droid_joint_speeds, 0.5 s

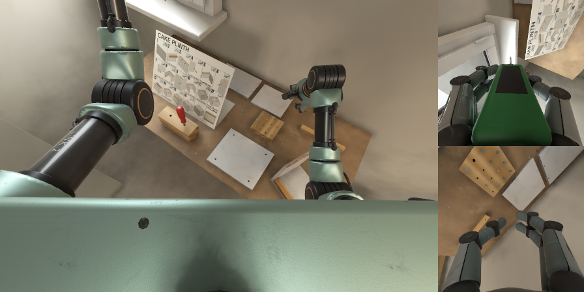R joints 16 8 103 3 -93 -13, 583 -292 215, 43 -9 -90, 88 25 40, 15, tips 0 -17 146, 12 16 147, -12 15 147. L joints 61 -6 83 -4 -101 -31, 739 198 531, 68 -3 -73, -61 52 -59, 35, tips 0 26 145, 12 -27 146, -12 -26 146. Torso joints 806. Base. Camera 118 6 785, 42 0 -91, 1 -100 0

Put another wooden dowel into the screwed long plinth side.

[0.01, -0.02, -0.01, -0.02, 0.00, -0.01, 0.87, 0.000, 0.000, 0.000, 0.000, 0.000, 0.000, 0.000, 0.000, 0.000, 0.00, 0.02, -0.01, 0.02, 0.01, 0.00, 0.84, 0.000, 0.000, 0.000, 0.000, 0.000, 0.000, 0.000, 0.000, 0.000, 0.000, -0.001, -0.002, -0.001]
